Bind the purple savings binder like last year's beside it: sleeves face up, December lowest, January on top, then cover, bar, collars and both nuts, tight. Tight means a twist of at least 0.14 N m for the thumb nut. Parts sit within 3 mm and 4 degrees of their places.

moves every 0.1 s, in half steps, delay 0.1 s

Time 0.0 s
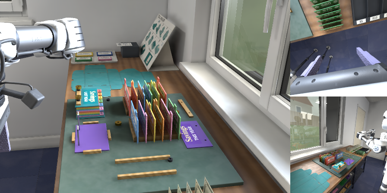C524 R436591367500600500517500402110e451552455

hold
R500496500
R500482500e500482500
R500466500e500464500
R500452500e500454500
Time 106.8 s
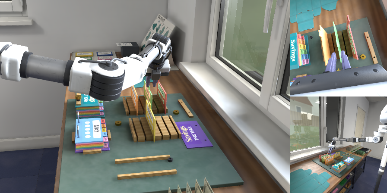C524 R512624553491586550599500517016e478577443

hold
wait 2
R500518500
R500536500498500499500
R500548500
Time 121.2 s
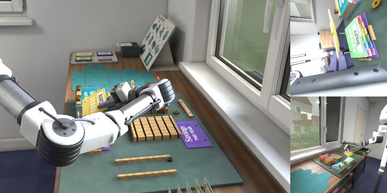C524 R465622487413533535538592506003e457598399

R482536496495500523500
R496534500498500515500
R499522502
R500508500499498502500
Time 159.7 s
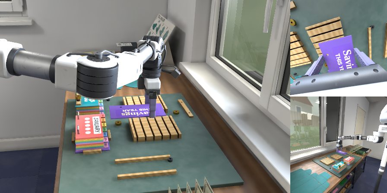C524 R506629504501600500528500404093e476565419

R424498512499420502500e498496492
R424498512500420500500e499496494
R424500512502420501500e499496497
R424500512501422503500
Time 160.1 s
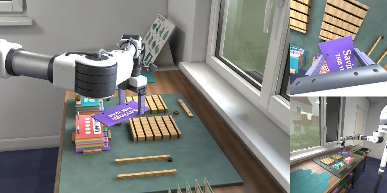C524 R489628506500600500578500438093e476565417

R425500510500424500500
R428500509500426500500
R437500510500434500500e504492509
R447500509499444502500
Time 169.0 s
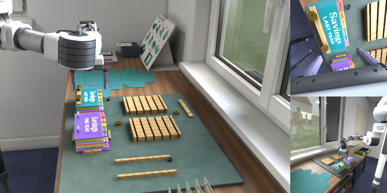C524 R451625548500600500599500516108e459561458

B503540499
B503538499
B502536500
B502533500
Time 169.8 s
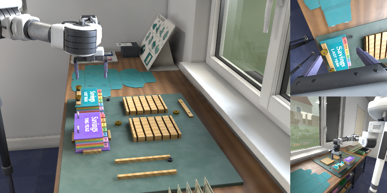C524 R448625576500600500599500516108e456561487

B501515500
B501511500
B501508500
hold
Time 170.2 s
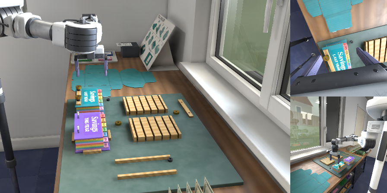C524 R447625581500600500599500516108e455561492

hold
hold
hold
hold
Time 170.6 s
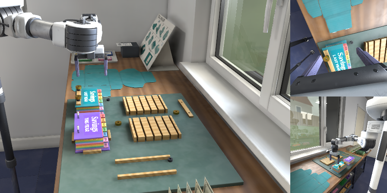C524 R447625581500600500599500516108e455561492

R524500496500500500496
R550502491500500500488
R574502487
R590502483500498500486
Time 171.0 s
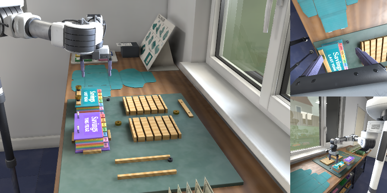C524 R457625580500600500599500516096e454561490

R599502481e496494495
R602502483500500500493e499494497
R602502483e505498508
R603504481501498498492e507498511
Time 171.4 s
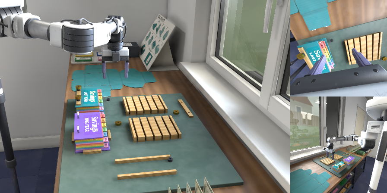C524 R479625575499600500599501516082e453560490

R603504481e509500512
R603502481501500498493
R603504481500500500500
R603502481498500499492
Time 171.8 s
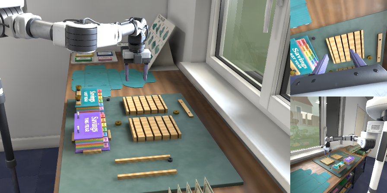C524 R502626571499600500598501517067e456561494

R602504483e520500536
R602504483501498498493e523500542
R602504483e525498548
R602506483500500500493
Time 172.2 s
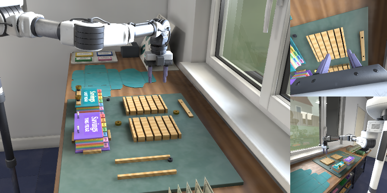C524 R524627567499600500598500518052e461561503

R602508483498500499500
R597512484499498497496
R577524486
R556538490
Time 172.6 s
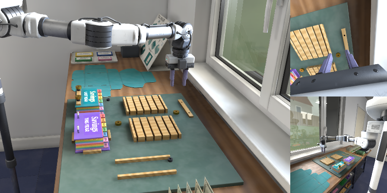C524 R544629563499600500598501519041e466564518

R535548496
R520554498
R509556501e505522526
R503556502500500500500e501522522
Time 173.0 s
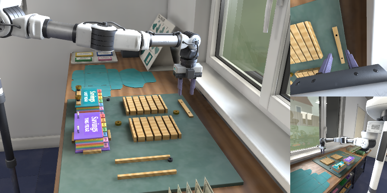C524 R550640562500600500598500519041e468570527

R501550503e499522516
R500542500
R500520500
hold
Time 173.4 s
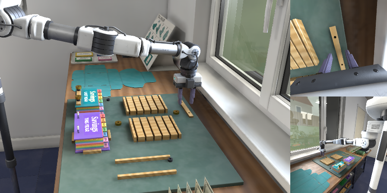C524 R550649562500600500598500519041e467574529

R500500500
hold
hold
R502512497
R503524495
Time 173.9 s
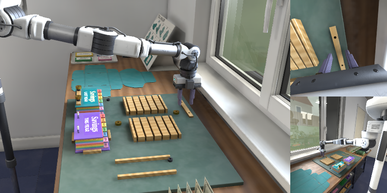C524 R550650562500600500598500519041e467574530

R502528497
R501522498
R500512500
R500504500
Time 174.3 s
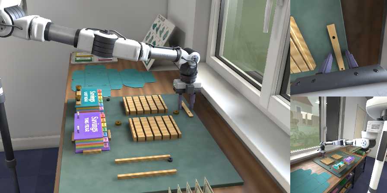C524 R550654561500600500598500519041e467577532

R500504500500500500460
hold
hold
hold
hold
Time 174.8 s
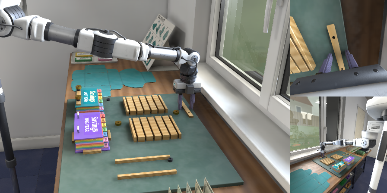C524 R550654561501600500598499519034e467577531

hold
hold
hold
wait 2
R497478501
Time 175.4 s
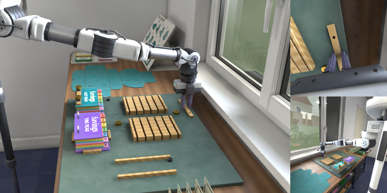C524 R551654561501600500598499519017e467577532

R497450501
R498418499
R494404494e503448464
R475408483e493446435
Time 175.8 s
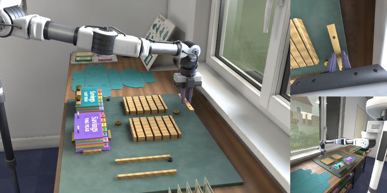C524 R550641561500600500598500519017e468569525

R450426467
R428458453
R414486445500502500500e451486381
R407498441
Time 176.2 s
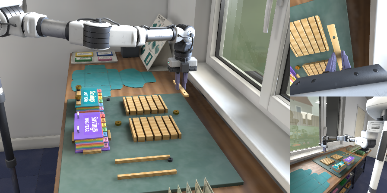C524 R538628553501600500598499519017e460562502

R406500440
R406500442
R408502443e434498417
R409502442e431492425
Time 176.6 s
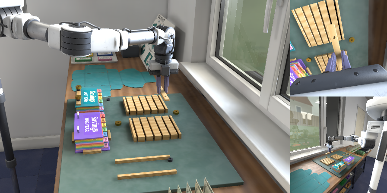C524 R518628541501600500598499518017e447562481

R407502441e426494429
R406502442e420498432
R406502442e413494435
R409500442
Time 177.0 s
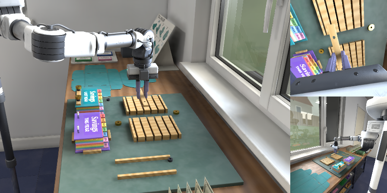C524 R497629528501600500598499518017e429560466

R409500442
R409500442500502500500
R409500442e394488458
R409500442
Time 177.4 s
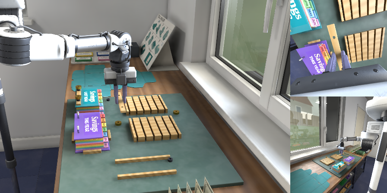C524 R477629515501600500599499517017e407559455

R414502445
R430504454
R445506464
R457510474
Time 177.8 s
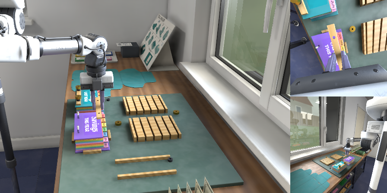C524 R460629504501600500599499517017e386558451

R466510479e457496497
R469512481e463494499
R475512483
R486508492
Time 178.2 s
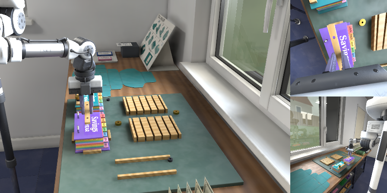C524 R452632500501600500599500517017e377558451

R495502497
hold
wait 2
R498500499
R495502497
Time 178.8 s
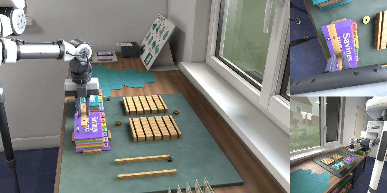C524 R451632499500600500599500517017e376558451

R490502496
R490500496
R490500496
R490502496
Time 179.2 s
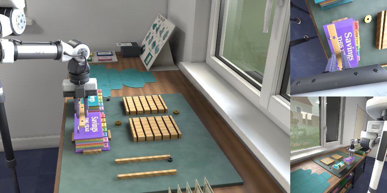C524 R449632498501600500599500517017e374558451

R490502496
R489500495
R489500495
R490502496
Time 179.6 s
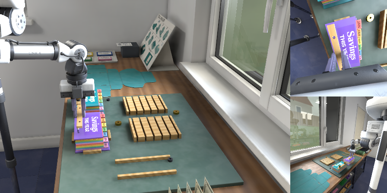C524 R447633497501600500599500517017e371558451

R495506497
R497510498
R498510499
R500510500500502500500
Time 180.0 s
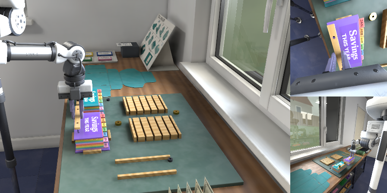C524 R446634497500600500599500517017e370559451

R500512500
R500500500500500500500
hold
hold
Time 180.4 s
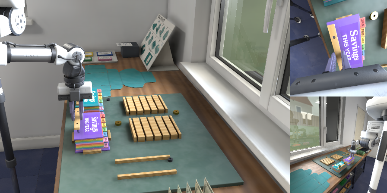C524 R446634497501600500599499517017e370559451

hold
hold
hold
R503492499
R506486499
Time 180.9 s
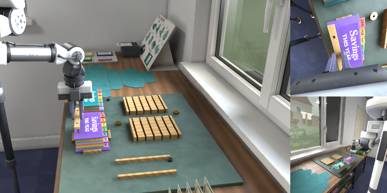C524 R446634497501600500599500517017e370558451

R513488501
R520496505
R523500505
R521500504
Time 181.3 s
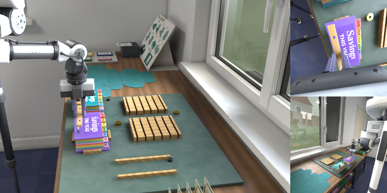C524 R449632497500600500599500517017e374558451

hold
R503498502
hold
R500500500
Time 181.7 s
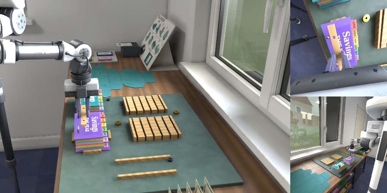C524 R451632498501600500599499517017e376558451

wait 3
R498500499
R494500499
R489502498
R489502498
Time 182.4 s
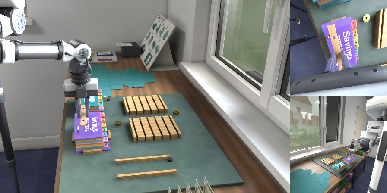C524 R450632497501600500599499517017e374558451

R489502498
R489502498
R489500498
R489500498
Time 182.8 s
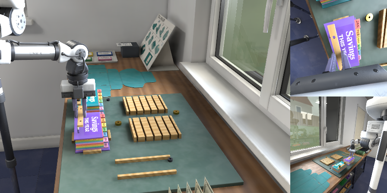C524 R448633497501600500599499517017e372558451

R491502499
R494506499
R496508500
R498510499
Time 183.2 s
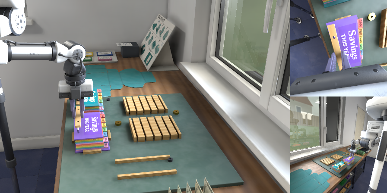C524 R446633497501600500599499517017e370559451

R498512499
R500512500
R500510500
R500510500
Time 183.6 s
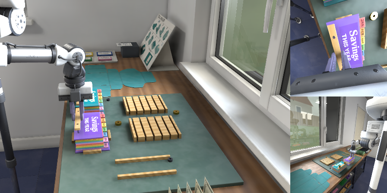C524 R446636497501600500599499517017e370560451

R500510500
R500510500
R500510500
R500510500
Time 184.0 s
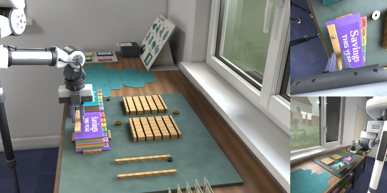C524 R446638497500600500599500517017e370561451

R500510500
R500510500
R500510500
R500510500
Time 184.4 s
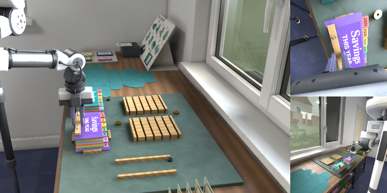C524 R446640497500600500599500517017e370563451

R500510500
hold
R500500500500500500500
hold
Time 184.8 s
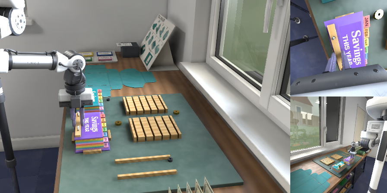C524 R446641497500600500599500517017e370563451

hold
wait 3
R501500498500500500515
hold
hold
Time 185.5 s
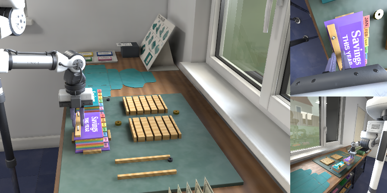C524 R446641497500600500599500517022e370563451

hold
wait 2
R500494500
R500472500
R508452498
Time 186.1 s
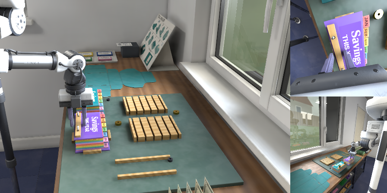C524 R446640496500600500599499517032e370562451

R532444487
R560450476499500502500
R581472468
R594492462
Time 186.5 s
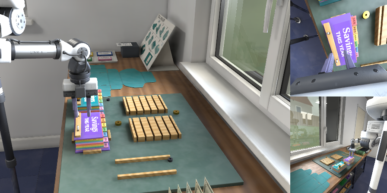C524 R455629493500600500599500517032e379557451

R598500459e576502502
R598500459500500500503e576498507
R599500458e576500509
R601500459
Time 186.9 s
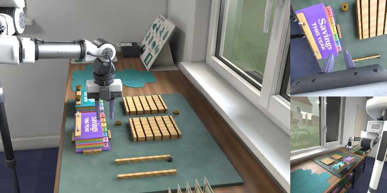C524 R477628484499600500599501517032e396558452

R600500460
R598500459
R599500458e581506529
R599502458e582502534
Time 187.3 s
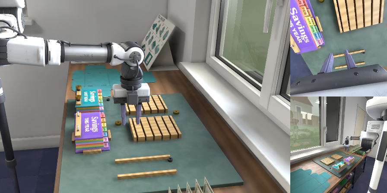C524 R498628475499600500599501517035e414560458

R598504459e585504541
R591510462e582510546
R577522467e569516545
R555536475e556520539
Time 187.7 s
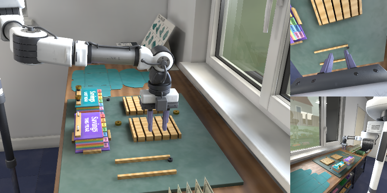C524 R519629466499600500599501517035e431562467

R533550485
R518554490
R506558494
R501556498
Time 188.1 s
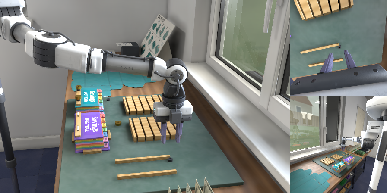C524 R525639463500600500599500517035e437568472

R500550500500500500500
R500538500
R500520500
hold
